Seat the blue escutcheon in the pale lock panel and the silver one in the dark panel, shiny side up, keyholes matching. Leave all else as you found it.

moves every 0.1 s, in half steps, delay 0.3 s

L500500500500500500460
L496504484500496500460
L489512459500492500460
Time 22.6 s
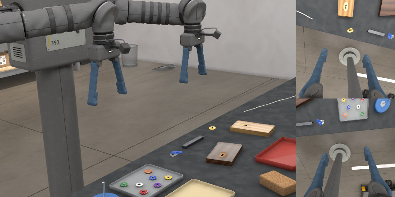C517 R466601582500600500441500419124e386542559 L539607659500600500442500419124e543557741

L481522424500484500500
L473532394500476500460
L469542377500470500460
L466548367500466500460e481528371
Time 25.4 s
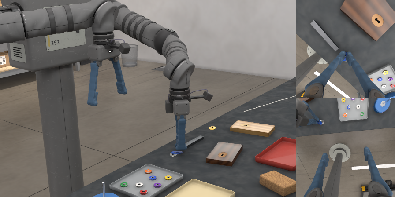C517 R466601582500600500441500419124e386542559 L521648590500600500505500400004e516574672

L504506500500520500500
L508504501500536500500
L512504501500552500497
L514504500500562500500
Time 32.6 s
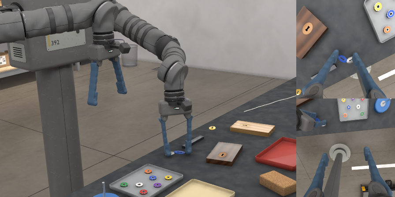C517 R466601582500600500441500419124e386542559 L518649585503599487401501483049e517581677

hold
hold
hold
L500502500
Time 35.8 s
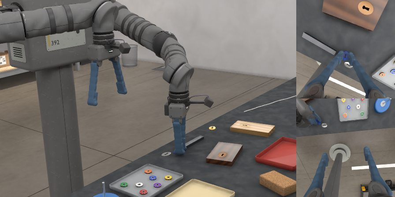C517 R466601582500600500441500419124e386542559 L521650589500600501473501404014e514577672

L492504517500540500500
L490504521502548500500
L488506522502552500500
L486506520502554500500
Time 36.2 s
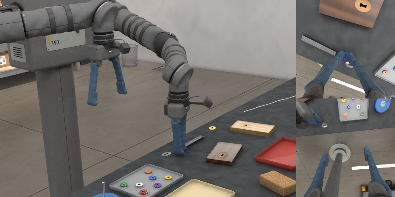C517 R466601582500600500441500419124e386542559 L520650590500600500464500407014e515577673

L484506518502552500500
L482506518500538500500
L478506521
L476506521
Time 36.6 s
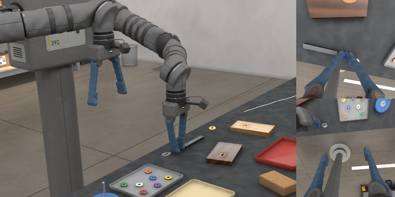C517 R466601582500600500441500419124e386542559 L518650593500600500439500421014e517579676

L478506521
L478506521
L476506521502498502500
L476506521502494502500
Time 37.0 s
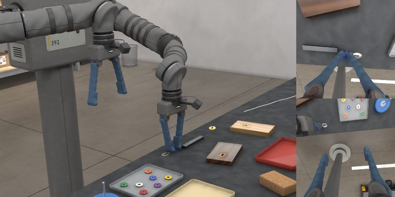C517 R466601582500600500441500419124e386542559 L515650596500600499430499429014e519580679

L476506521502490500500
L478506521502488500500
L476506521502488500500
L480506518
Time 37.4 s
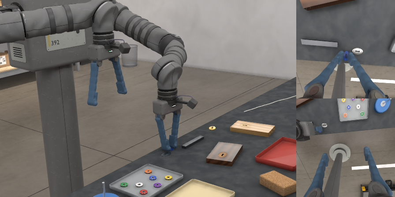C517 R466601582500600500441500419124e386542559 L512650599500600499431499428014e521581682

L482506516502494502500
L487506512
L491506509
hold
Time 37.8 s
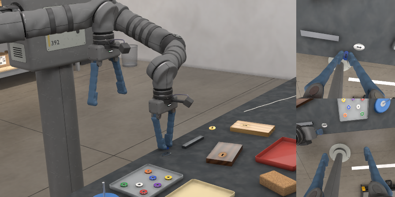C517 R466601582500600500441500419124e386542559 L508650602500600499435500424014e522581684

hold
hold
hold
L496504504
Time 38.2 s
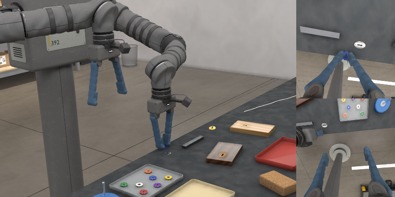C517 R466601582500600500441500419124e386542559 L507650603500600500436500423014e522582685

L495504507
hold
L496504504
hold
L498504502
hold
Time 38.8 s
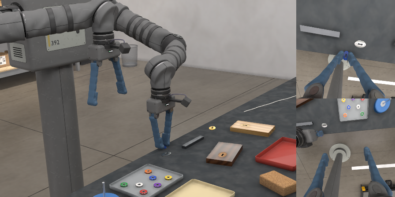C517 R466601582500600500441500419124e386542559 L507650603500600500436500423014e523582685

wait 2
L500502500
L502500500
L502496500500500498513
L502494500
L500492500500500500500
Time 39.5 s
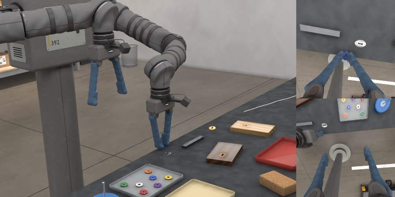C517 R466601582500600500441500419124e386542559 L506650604500600500436500423014e523582685

L496492502505500505500
L493492505509500511500
L487494510514500514500
L483496512514500516500
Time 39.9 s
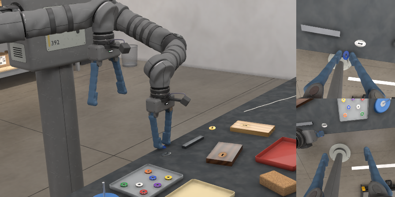C517 R466601582500600500441500419124e386542559 L506650604500600500436500423027e523581685

L480498514516500518500
L482500514516500518500
L483500512516500518500
L485504508514500518500
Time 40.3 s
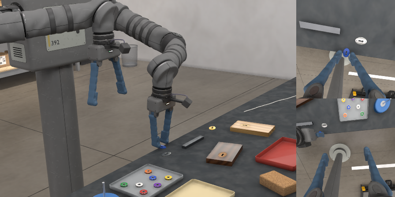C517 R466601582500600500441500419124e386542559 L504649605492599507436500423027e522580683

L491508505
L494512503
L498512502
L500512500
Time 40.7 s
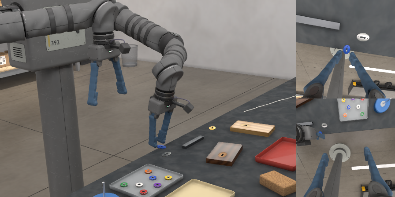C517 R466601582500600500441500419124e386542559 L502649607482597515436500423027e520579680

L500508500
L500506500
hold
hold
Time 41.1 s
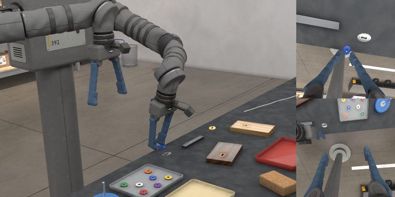C517 R466601582500600500441500419124e386542559 L501651607480597516436500423027e519580679

hold
L500500500500500500496
hold
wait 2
L500500500500500500497
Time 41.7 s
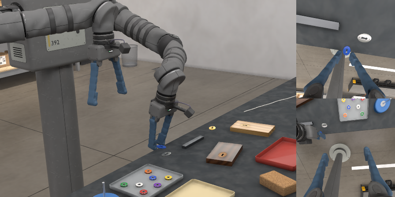C517 R466601582500600500441500419124e386542559 L501652607480597516436500423027e519581679

hold
hold
hold
hold
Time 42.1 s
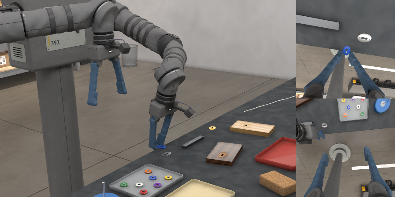C517 R466601582500600500441500419124e386542559 L501652607480597516436500423020e519581679

hold
L500496500
L500494500
L502486498
L504480498
L516468496
L530460496500504500500
L552456500492524499500
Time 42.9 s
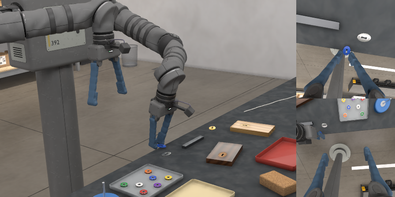C517 R466601582500600500441500419124e386542559 L502650607480597516436500423020e519580679

L569456506486548498500
L580462513479568494500
L583470518477578493500
L583476520477584491500
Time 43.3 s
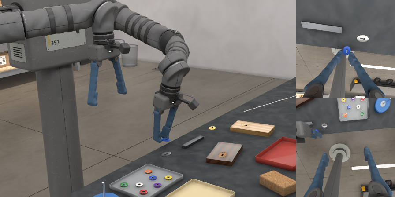C517 R466601582500600500441500419124e386542559 L507644607482597516431499428020e521577679

L583482522479586490500
L583484524482586488500
L581488525484586486500
L582490527486586484500
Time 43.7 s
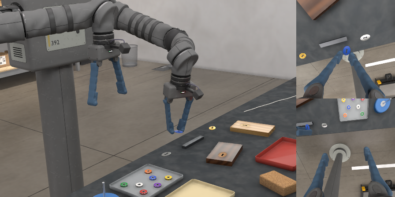C517 R466601582500600500441500419124e386542559 L520639609491599509407495464020e526576686

L582492527488586481500
L580494527489586479500e514524553
L580494527493588479500e512526553
L578496527495588476500
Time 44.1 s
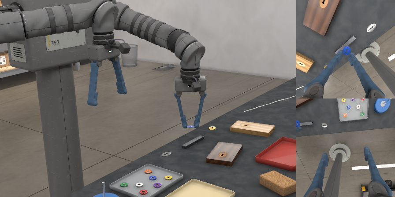C517 R466601582500600500441500419124e386542559 L533637613501600502401501511020e530578694

L580498529497586476500
L578500531499586474500
L578500529501586474500
L578502529505586471500
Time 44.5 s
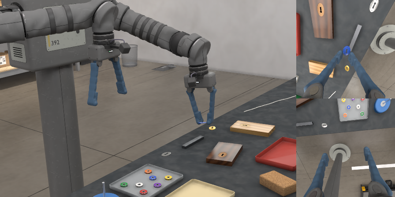C517 R466601582500600500441500419124e386542559 L546636618511599494418513556020e532582703

L578502529506584469500
L578504529508582467500
L576506529510582467500
L576506529512582464500
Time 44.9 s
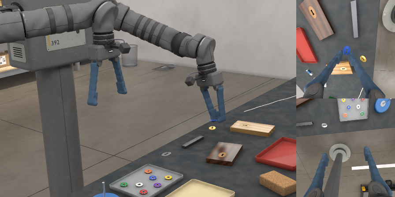C517 R466601582500600500441500419124e386542559 L558636622521597487455521587020e534584712

L576510531514582464500
L576512529516580462500
L574516530518578462500
L564518527516568464500
